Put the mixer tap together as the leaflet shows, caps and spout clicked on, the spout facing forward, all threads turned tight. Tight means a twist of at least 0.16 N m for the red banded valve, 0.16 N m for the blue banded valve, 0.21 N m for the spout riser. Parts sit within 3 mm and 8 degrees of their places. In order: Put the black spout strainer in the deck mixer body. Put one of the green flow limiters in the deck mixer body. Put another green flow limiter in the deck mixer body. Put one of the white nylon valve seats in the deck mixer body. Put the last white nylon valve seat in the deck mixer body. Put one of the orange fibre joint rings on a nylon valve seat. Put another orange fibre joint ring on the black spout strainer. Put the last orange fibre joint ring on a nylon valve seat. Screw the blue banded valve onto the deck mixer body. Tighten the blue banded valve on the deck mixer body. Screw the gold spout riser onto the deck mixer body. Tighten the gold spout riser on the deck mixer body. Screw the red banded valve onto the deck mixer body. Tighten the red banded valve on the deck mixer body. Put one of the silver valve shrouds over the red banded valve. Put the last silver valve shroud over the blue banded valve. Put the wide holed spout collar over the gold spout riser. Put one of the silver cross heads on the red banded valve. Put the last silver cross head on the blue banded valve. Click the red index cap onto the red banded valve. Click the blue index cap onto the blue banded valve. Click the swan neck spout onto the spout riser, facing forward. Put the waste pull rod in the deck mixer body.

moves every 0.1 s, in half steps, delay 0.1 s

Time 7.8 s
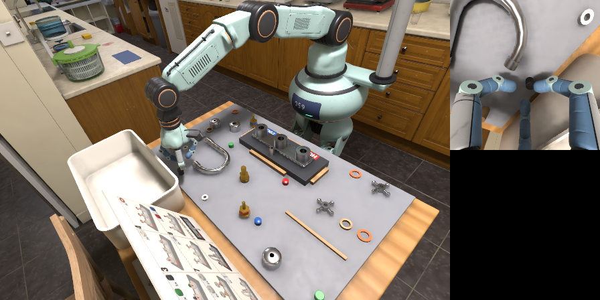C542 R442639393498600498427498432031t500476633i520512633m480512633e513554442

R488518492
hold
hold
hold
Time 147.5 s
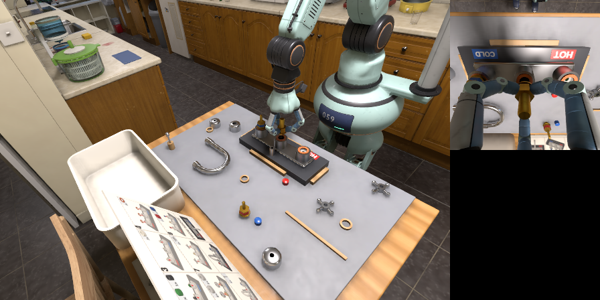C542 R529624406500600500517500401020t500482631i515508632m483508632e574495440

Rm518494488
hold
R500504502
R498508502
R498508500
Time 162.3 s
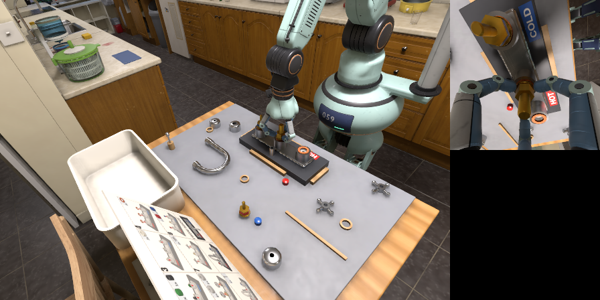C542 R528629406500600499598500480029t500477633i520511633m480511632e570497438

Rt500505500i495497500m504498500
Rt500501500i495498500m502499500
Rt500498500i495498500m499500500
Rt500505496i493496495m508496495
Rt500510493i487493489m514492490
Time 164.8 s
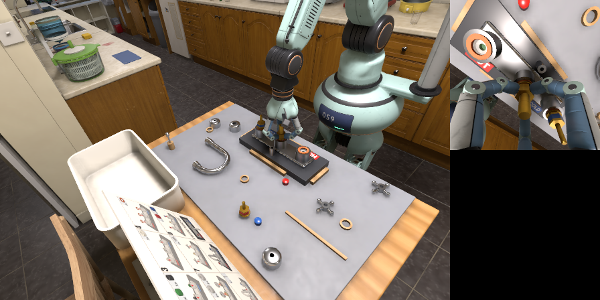C542 R528630406500600500429500571020t500482632i515508632m484509632e570497438

R502498502500614498500
R502498502500614500500
R502498502500614500500
R502498502500616500500
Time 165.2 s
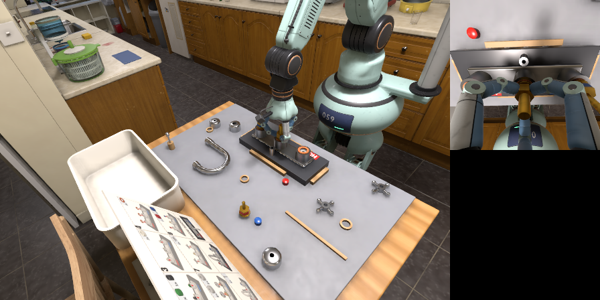C542 R528630406500600500520500598020t500482632i514508632m484509632e570498438

R502498500500614500500
R502498500500588500500
R502498500500542500500
hold
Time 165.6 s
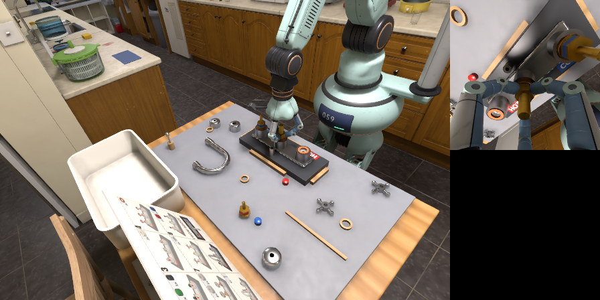C542 R528630406500600500565500576020t500482632i514508632m484509632e570497438

Rt500512492i483490486m519491486
Rt500513491i481489484m520490484
Rt500507496i490494493m511494493
R502498500500496500500t500499500i499500500m501500500
R502498500500494500500t500498500i502501500m498501500
R502500500500494500500t500496500i503502500m496502500
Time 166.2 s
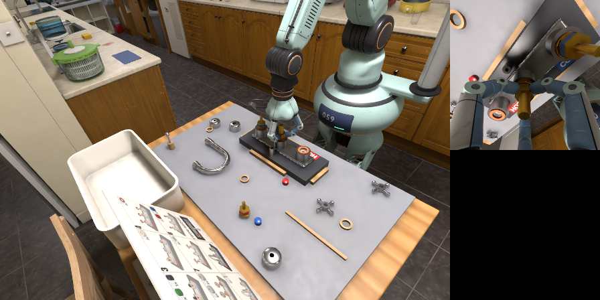C542 R528629406500600500564500577022t500481632i515509633m483509632e570497438

R500500500500494500500t500496499i503502499
R500500500500492500500
R500500500500466500500t500499500i503502500m499501500
R500500500500424500500
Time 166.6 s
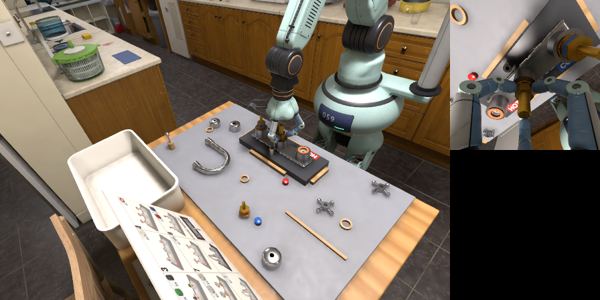C542 R528629406500600500558500582029t500476631i519511632m480511632e570497438

R500500500500398502500t500500501
R500500500500390502500
R500500500500388500500
R500500500500388500500
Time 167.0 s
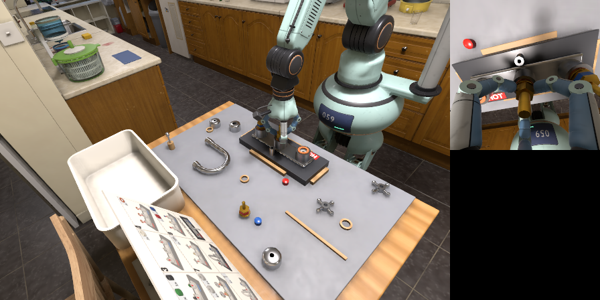C542 R528629406500600500484500599031t500476632i520512632m480512632e570497438

R500500500500390500500
R500500500500390500500
R500500500500388500500
R500500500500388502500
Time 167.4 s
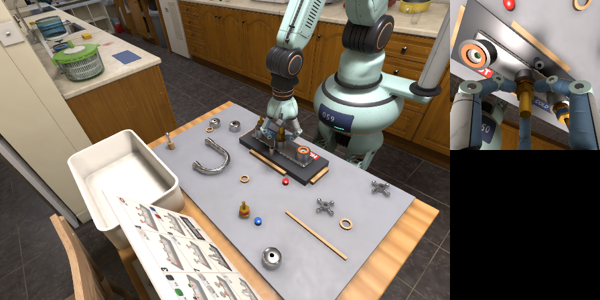C542 R528629406500600500416500554031t500476632i520512632m480512632e570497438

R500500500500386502500
R500500500500388500500
R498500500500388500500
R498500500500388500500
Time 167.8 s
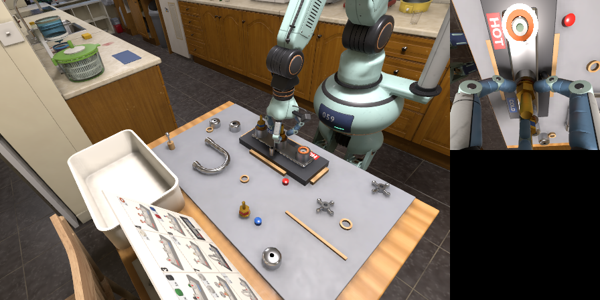C542 R528629406500600499405500470031t500476632i520512632m480512632e570497438

R500500500500390500500
R502500500500388502500
R500500500500386502500
R500500500502388500500
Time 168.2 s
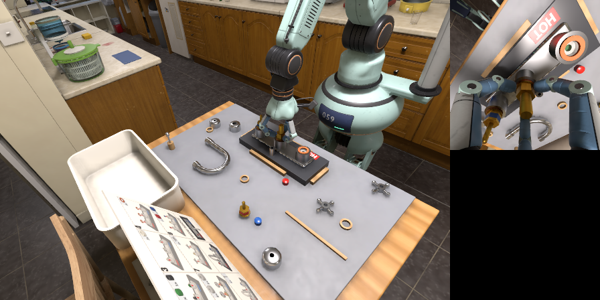C542 R528629406500600499470499404031t500476632i520512632m480512632e570497438

R500500500502388500500
R500500500500390502500
R500500500500390502500
R500500500500388500500
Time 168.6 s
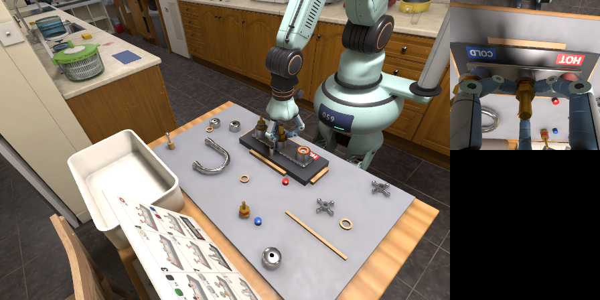C542 R528629406500600500543500410031t500476632i520512632m480512632e570497438

R500500500500388500500
R500500500500388502500
R500500500500412502500
R500500500500458500500
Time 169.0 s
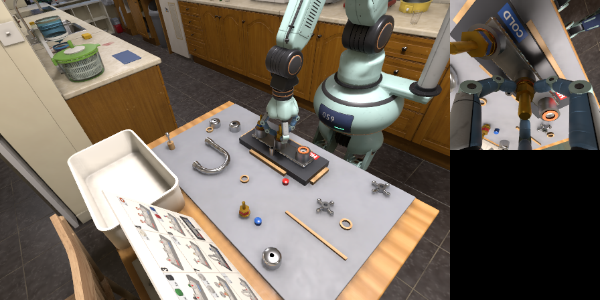C542 R528630406500600499596500472031t500476632i520512632m480512632e570497438

hold
hold
Rt500505500i496497500m504498500
hold
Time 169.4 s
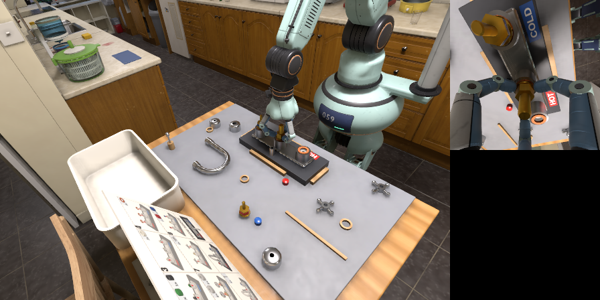C542 R528630406500600499598500481029t500477632i520512633m480511632e570497438

Rt500505500i496497500
Rt500501500i496498500
Rt500498500i496498500m499500500
Rt500502498i496498497m504497498
Rt500509495i489494492m512493493
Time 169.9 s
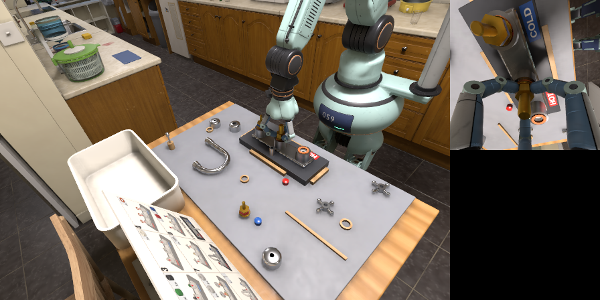C542 R528629407500600499598500481023t500480632i515509633m482510632e570497438

Rt500511493i486492488m515491489
R500498500500508500500t500510494i486492490m514492490
R500498500500544500500
R500498500500584500500m514492490
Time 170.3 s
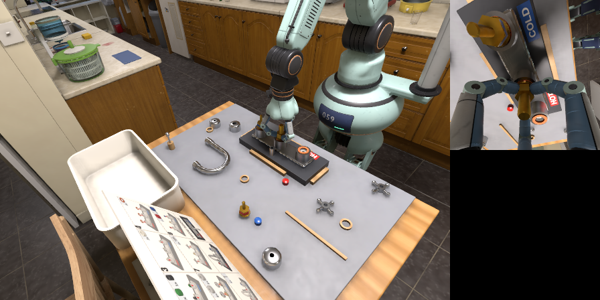C542 R528630406500600500591500459020t500482632i515508632m484509632e570497438

R500498500500602500500t500510494i485492489m515492489
R500498500500606498500t500512492i484490487m517491487
R500498500500606498500t500513491i482489485m519490485
R500498500500606500500m519489485
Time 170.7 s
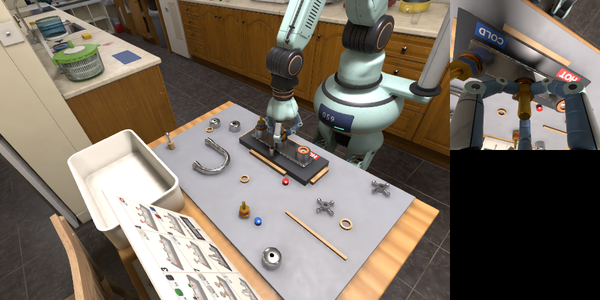C542 R528630406500600500534500406020t500482632i515509632m484509632e570498438

R500498500500606500500
R498498502498606498500
R498498502498604498500
R500498502500604500500
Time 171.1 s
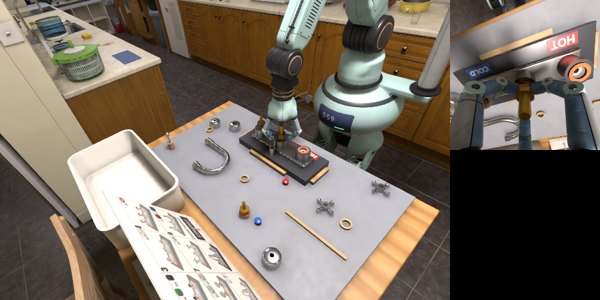C542 R528630406500600499464499407020t500482632i515509632m484509632e570498438

R500498502500606500500
R500498502500606498500
R500498502500606498500
R500498502500606500500
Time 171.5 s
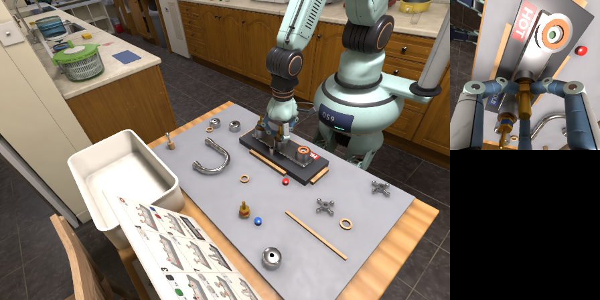C542 R528630406500600500408500461020t500482632i515508632m484509632e570498438

R500498504500606500500
R500498504498604498500
R502498502498604498500
R502498502500604500500
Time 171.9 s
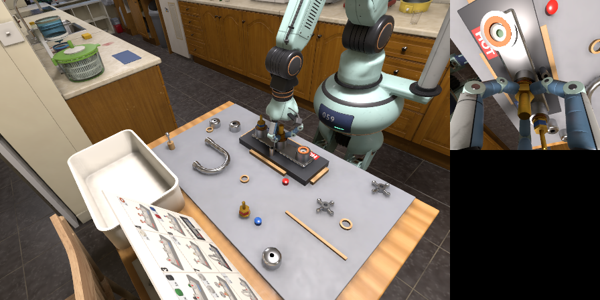C542 R528630406500600500413500549020t500482632i515508632m484509632e570498438

R502498502500606500500
R502498502500600500500
R502498502500572500500
R502498502500542500500m520490485
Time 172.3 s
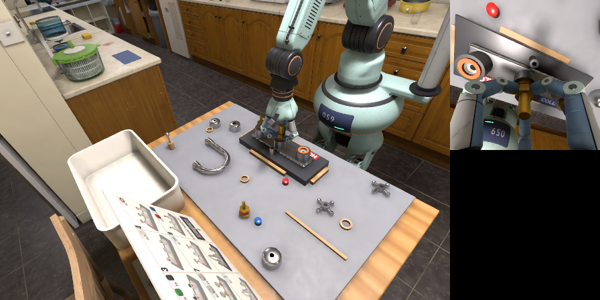C542 R528630406500600500455500589020t500482632i515508632m484509632e570498438

R502498502500532500500
R502498502500530500500
R502498502500528500500
R502498502500528500500
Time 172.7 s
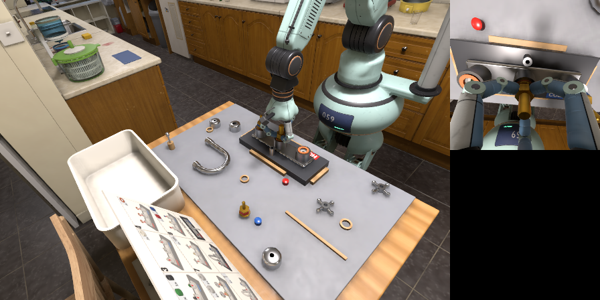C542 R528630406500600500477500597020t500482632i515508632m484509632e570498438

R502498500500528500500
R502498500498528500500
R502498500498528500500
R502498500500530500500
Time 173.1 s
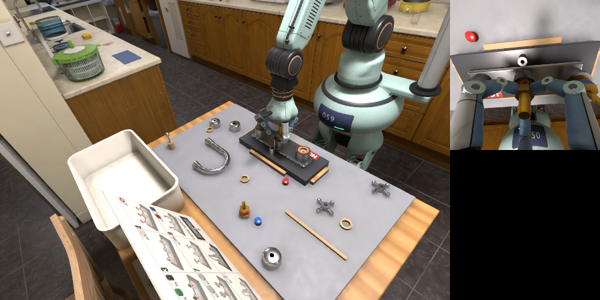C542 R528630406500600499498501600020t500482632i516508632m485510632e570498438

R502498500500530500500
R500498500500528500500t500514490i479491484
R500500500500520500500
R500500500500514500500
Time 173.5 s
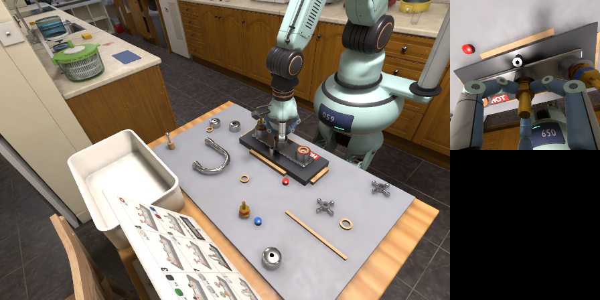C542 R528630406499600500517500599020t500482632i517507632m486511632e570498438

R500500502500512498500
R500500502500510498500
R500500502500510500500i478492484m517487484
R500500502498512500500
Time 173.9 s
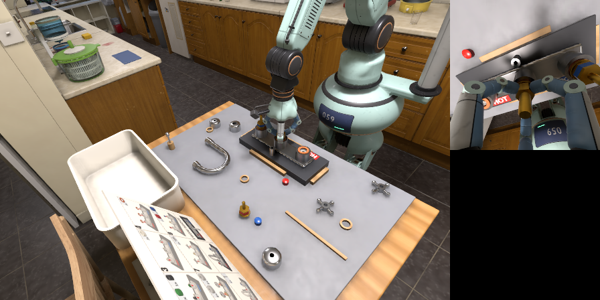C542 R528630406500600500525500597021t500482632i517507632m486511632e570498438

R500500502498512500500
R500500500500498500500
hold
hold
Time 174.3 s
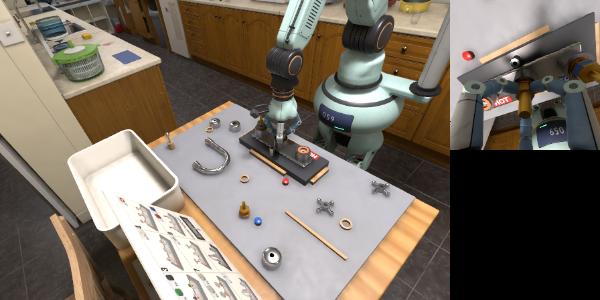C542 R528630406500600500524500597020t500482632i517507632m486510632e570498438

hold
Ri477493484m517487484
Rt500510494i484494490m513490490
R500498500t500503498i495498497m504497497
Rt500499500i501500500m499501500
R500496500t500496500i503502500m497502500
R500494500500494500500t500494500i505503500m495502500
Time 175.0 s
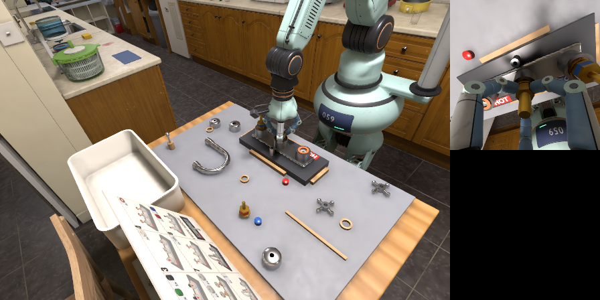C542 R528630406500600500525500597023t500480632i518508633m485511632e570497438

R500484500500474500500t500490500i509507500m490504500
R500476500500454500500t500493500i506505500m492503500
R500472500500444500500
R500470500500440500500i500501500m498500500
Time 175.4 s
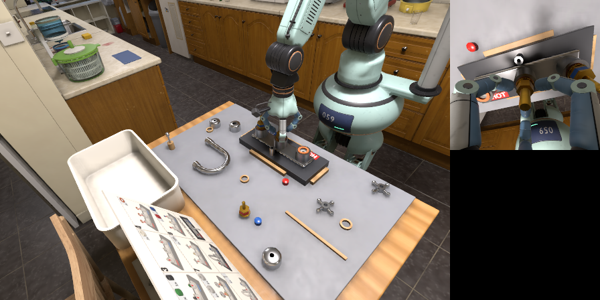C542 R528626406500600500501500600041t500471632i525513633m476515632e573495440

R500470500500440500500
R500470500500442500500
R498470500500440500500
R500474500500448500500
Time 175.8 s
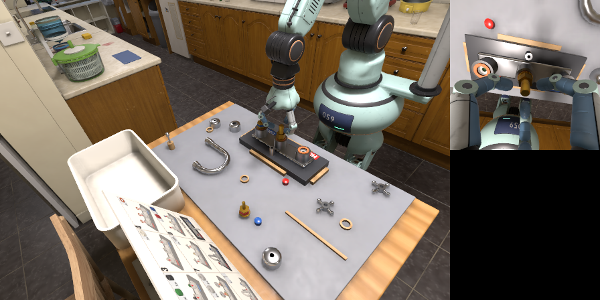C542 R528619406500600500456500590042t500470632i525514633m475514632e577493443

R500484500500470500500
hold
hold
R490498480500490500500
